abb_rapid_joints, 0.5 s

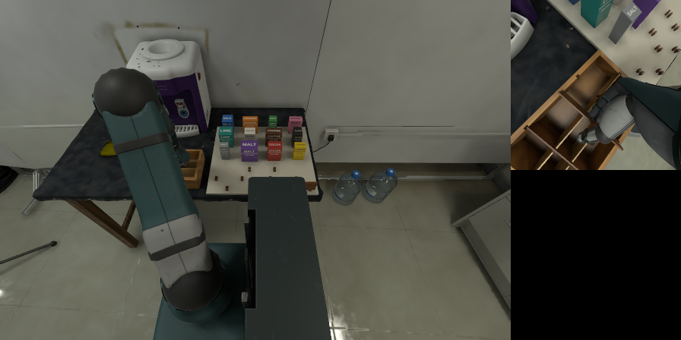R joints 68 37 105 31 111, 286 -485 830, 64 -7 -77, -77 -8 -63, 23, tips 14 6 125, 19 43 115, 5 44 113. Torso joints 588. Base. Head -90 52. Camera -60 98 1533, 0 -61 -79, -100 0 0
MoveAbsJ [67.8,37.4,104.9,31.2,111.1], vmax, fine, tool0;
g_MoveTo 22.8;
Set_thumb [14.3,5.8,124.8];
Set_index [19.3,43.4,114.5];
Set_middle [5.0,43.6,113.2];
Set_torso [588.0];
Set_base [0.0,0.0,0.0];
Set_head [-89.9,52.1];

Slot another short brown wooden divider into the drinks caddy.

MoveAbsJ [68.3,37.0,105.4,31.2,110.6], vmax, fine, tool0;
g_MoveTo 25.0;
Set_thumb [14.0,4.6,124.4];
Set_index [19.2,43.8,114.7];
Set_middle [5.0,42.6,113.5];
Set_head [-89.8,52.1];
